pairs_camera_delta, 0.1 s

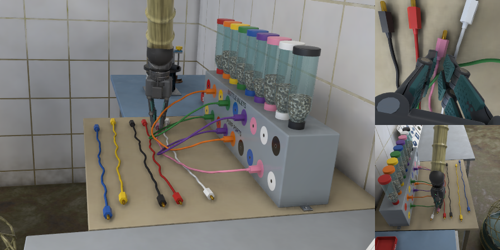R -98 -14 1478, -6 93 37, 100 8 -4, 14. Base. Camera 503, 5 -95 -32

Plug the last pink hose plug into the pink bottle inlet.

position x=+0 y=-1 z=+0 rotation rx=+0.1 ry=-0.7 rz=-0.2 | base forward=+0 left=+0 turn_left=+0.0
